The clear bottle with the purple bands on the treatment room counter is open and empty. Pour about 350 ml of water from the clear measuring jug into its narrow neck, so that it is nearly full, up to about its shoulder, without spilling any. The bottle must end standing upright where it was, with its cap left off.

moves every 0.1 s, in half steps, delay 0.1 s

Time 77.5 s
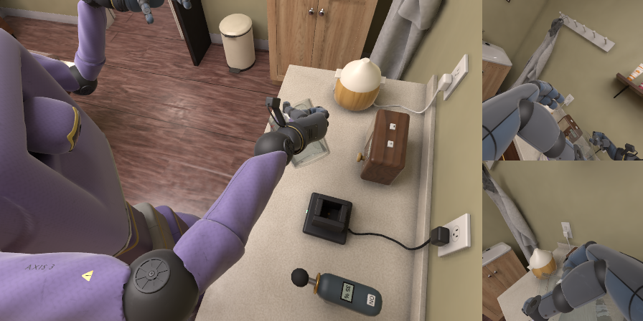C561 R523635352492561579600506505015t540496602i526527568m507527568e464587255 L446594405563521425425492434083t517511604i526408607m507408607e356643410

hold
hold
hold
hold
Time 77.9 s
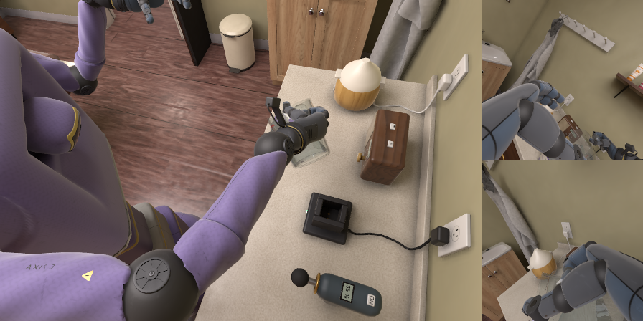C561 R523635352492561579600506505015t540496602i526527568m507527568e464587255 L446594405563521425425492434083t517511604i526408607m507408607e356643410

hold
hold
hold
hold
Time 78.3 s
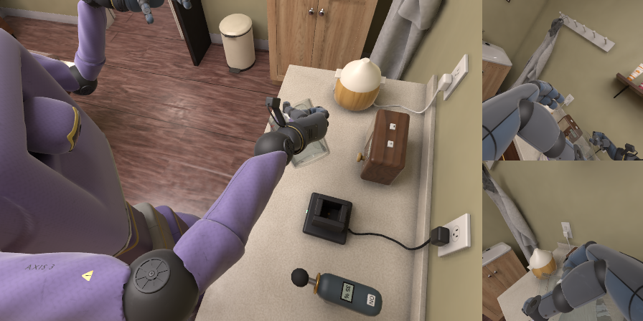C561 R523635352492561579600506505015t540496602i526527568m507527568e464587255 L446594405563521425425492434083t517511604i526408607m507408607e356643410

R498498496505500503500
R501502491509500505500
R501506487513500506500
R501508487515500507500
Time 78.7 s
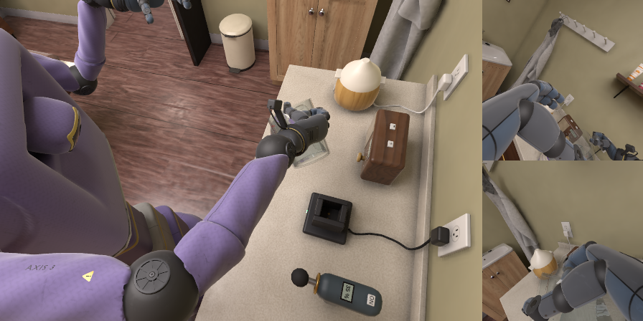C561 R524636351491557582600508506015t540496602i526527568m507527568e464588254 L446594406563521425425492434083t517511604i526408607m507408607e356643410

R502510485516500508500
R502510485520500510500
R504512482523502509500
R506508475524502510500
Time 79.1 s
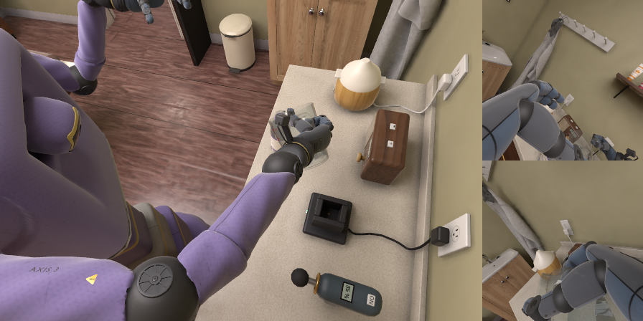C561 R525639348487544589599514507015t540496602i526527568m507527568e464590254 L446594405563521425425492434083t517511604i526408607m507408607e356643410

R505512468524502510500
R508508465526504511500e497520493
R507514455528506512500e493534484
R505512449530508512500e493532481
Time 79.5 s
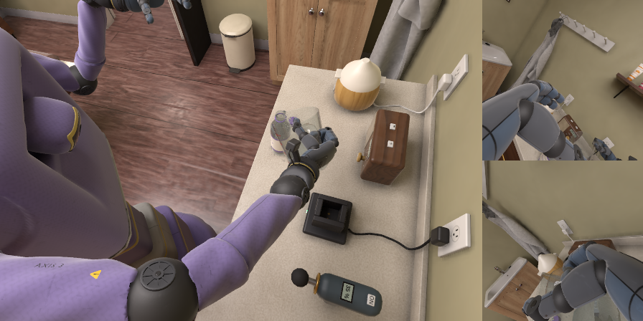C561 R528641341487525596598521508015t540496602i526527568m507527568e463593251 L446594406563521425425492434083t517511604i526408607m507408607e356643410

R495510443530510512500e489534465
R485510437529512511500e481536446
R470510430528514508500e474536432
R457508424528516508500e467534424
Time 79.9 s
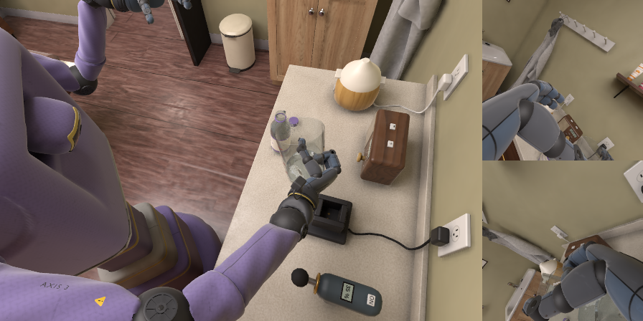C561 R527644328494502600596527505015t540496603i526527568m507527568e459601240 L446594405563521425425492434083t517511604i526408607m507408607e356643410

R448510421528518508500e463530423
R442510422527520505500e460526431
R439516427523524505500e459524440
R439518435520526503500e464522452
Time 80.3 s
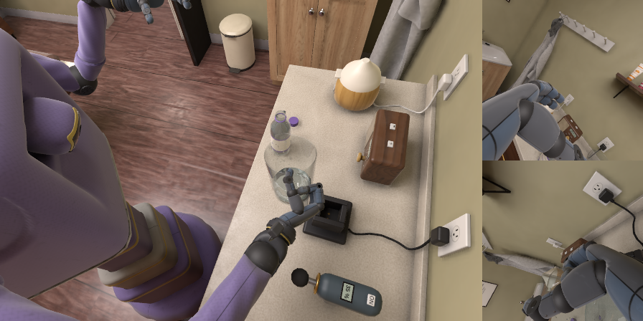C561 R516647311509482598595531497015t540496603i526527568m507527568e450607223 L446594405563521425425492434083t517511604i526408607m507408607e356643410

R440526444518528502500
R444530454513530501500
R445530459509532501500
R445532464507532500500
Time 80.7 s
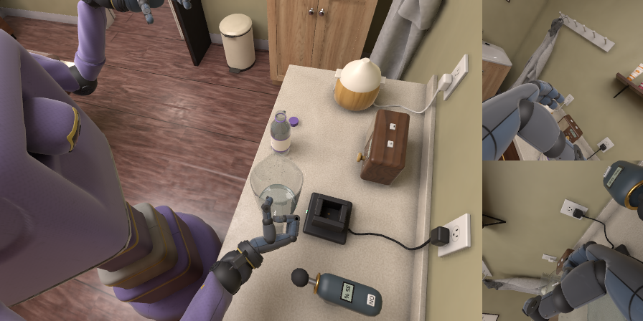C561 R504653299531472591592533479015t540496603i526527568m507527568e443612217 L446594405563521425425492434083t517511604i526408607m507408607e356643410

R445532466507534497500
R447532468507532497500
R451530470507530500500
R454528472507528500500
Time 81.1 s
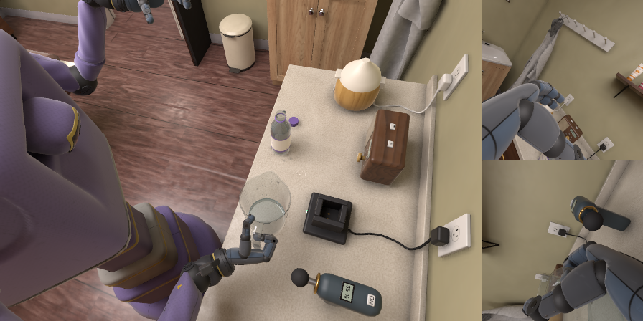C561 R493661290551469580585533459015t540496603i526527568m507527568e438620217 L446594405563521425425492434083t517511604i526408607m507408607e356643410

R461532476506526499500
R466540479506522499500e485536524
R475542487504514498500e489534529
R485544493503508499500
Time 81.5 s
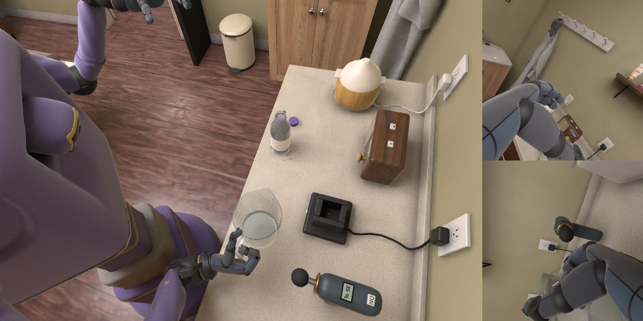C561 R486669285564466569577534446015t540496603i526527568m507527568e434628221 L446594405563521425425492434083t517511604i526408607m507408607e356643410

R493540496
R497532498
R497522501
R497514501
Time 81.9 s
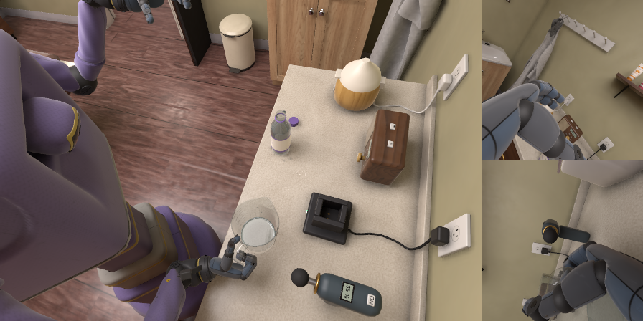C561 R485678284565465567575534444015t540496603i526527568m507527568e432632225 L446594405563521425425492434083t517511604i526408607m507408607e356643410

R497508501502502501500
hold
hold
hold
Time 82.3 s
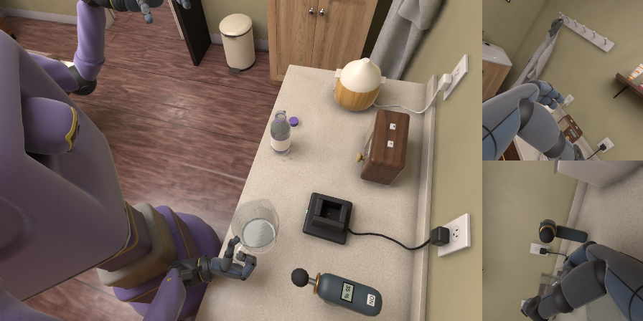C561 R485678284566465566575535443016t541495602i526526567m507526567e432632226 L446594405563521425425492434083t517511604i526408607m507408607e356643410

Rt511524500i500507510m500507510
Rt524564483i500545533m500535531
Rt514584468i500572530m500546533
Rt490577462i500553522m500540523
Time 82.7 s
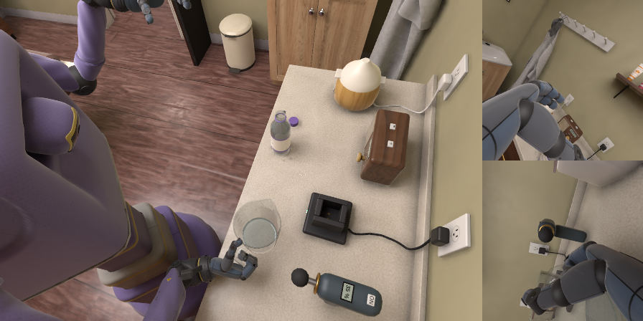C561 R485679284566466567575535443002t561526598i526543588m507543588e432633226 L446594406563521425425492434083t517511604i526408607m507408607e356643410

Rt477548472i500525506m500523506
Rt491515489m500505500
R498498499t504499498i500501500
R501498498t509495502i500500499
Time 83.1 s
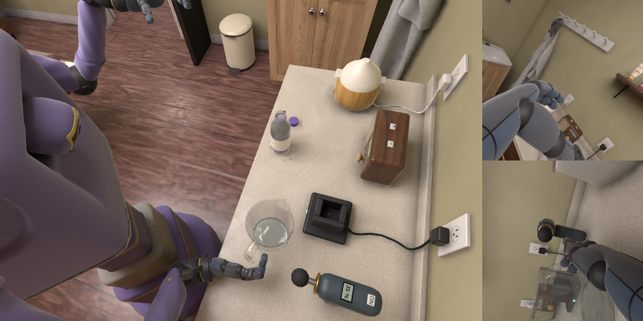C561 R485679284566465566575535444000t550586567i526579602m507579602e432633226 L446594405563521425425492434083t517511604i526408607m507408607e356643410

R502498497t506497501i500499500
R506498494t504498500
R508500495
R508500495t501499500
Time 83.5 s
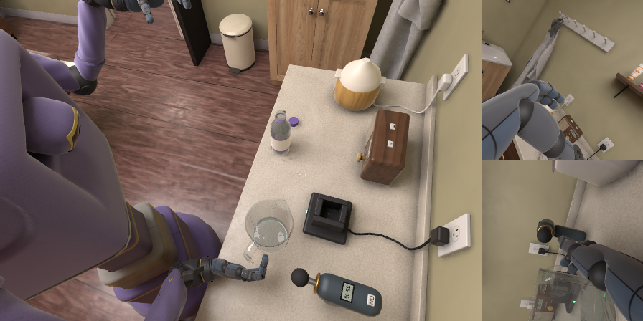C561 R486680283566465566575535444000t558582568i526579602m507579602e432633226 L446594405563521425425492434083t517511604i526408607m507408607e356643410

R504498493
R500496481
R494494468
R487488457
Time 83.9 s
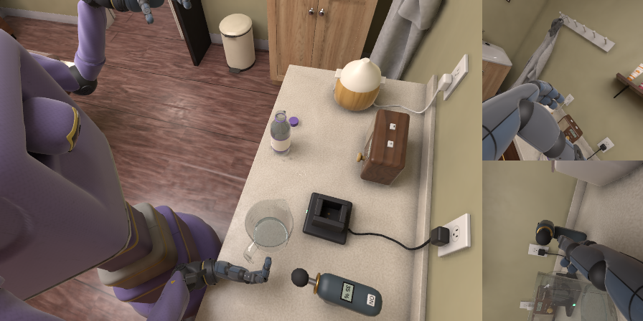C561 R487680280566465566575535444000t559581568i526579602m507579602e432632224 L446594406563521425425492434083t517511604i526408607m507408607e356643410

R483480452
R479464454
R476446462
R479434477
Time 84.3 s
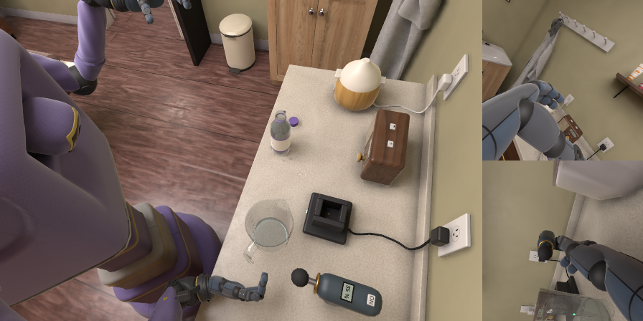C561 R483674271566465566575535444000t559581568i526579602m507579602e431624214 L446594405563521425425492434083t517511604i526408607m507408607e356643410

R480432490
R482440498
R486450501499498497500e506470483
R488458500
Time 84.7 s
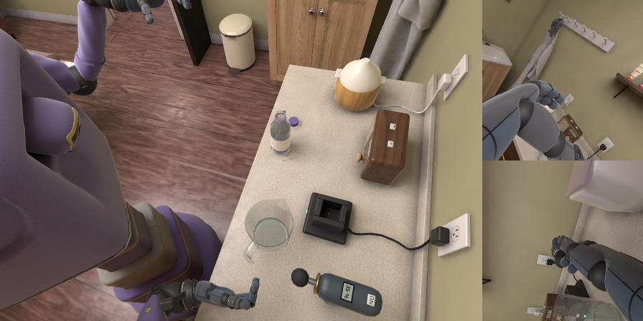C561 R479661269566465566575535444000t559581568i526579602m507579602e431616207 L446594405563521425425492434083t517511604i526408607m507408607e356643410

R491470499
R494484499
hold
R497496501
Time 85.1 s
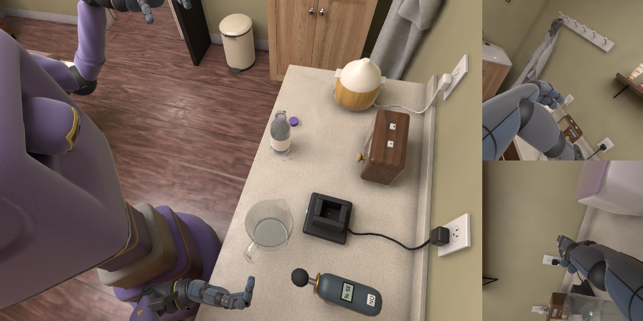C561 R478656268566465567575534444000t559581568i526579602m507579602e431614205 L446594405563521425425492434083t517511604i526408607m507408607e356643410

hold
hold
hold
hold
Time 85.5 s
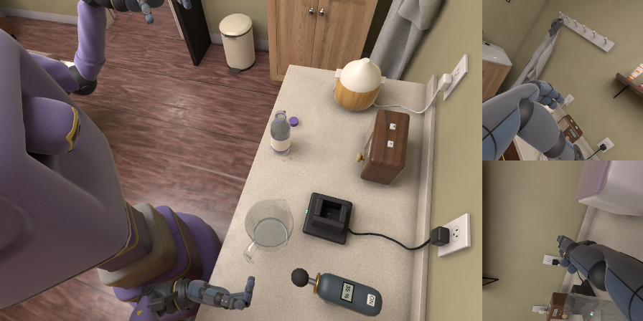C561 R478656268566465567575534444000t559581568i526579602m507579602e431614205 L446594405563521425425492434083t517511604i526408607m507408607e356643410

hold
hold
hold
hold
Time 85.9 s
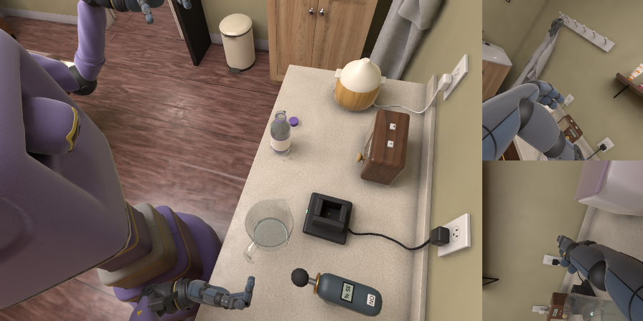C561 R478656268566465567575534444000t559581568i526579602m507579602e431614205 L446594405563521425425492434083t517511604i526408607m507408607e356643410

hold
hold
hold
hold
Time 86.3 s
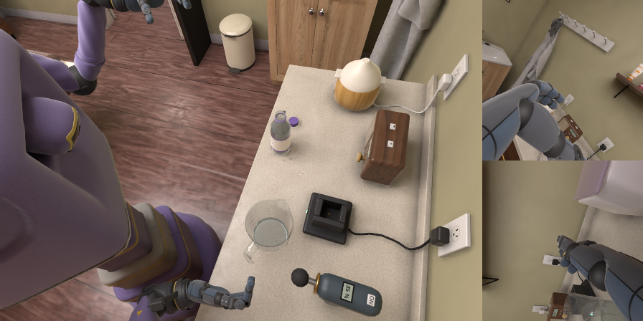C561 R478656268566465567575534444000t559581568i526579602m507579602e431614205 L446594405563521425425492434083t517511604i526408607m507408607e356643410

hold
hold
hold
hold
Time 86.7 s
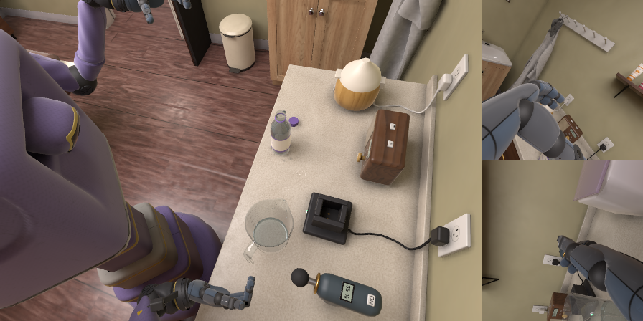C561 R478656268566465567575534444000t559581568i526579602m507579602e431614205 L446594405563521425425492434083t517511604i526408607m507408607e356643410

done
